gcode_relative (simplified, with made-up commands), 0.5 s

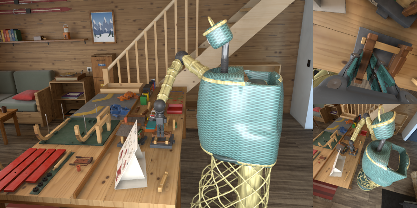R 510 -215 106, 0 -1 -100, 16 -99 1, 21. Base. Camera -13 1488 951, 29 -90 -32, -96 -29 -4

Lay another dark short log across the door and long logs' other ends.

G91 G1 X-0.8 Y-0.5 Z-10.9 A0.0 B0.0 C0.0 S13.3
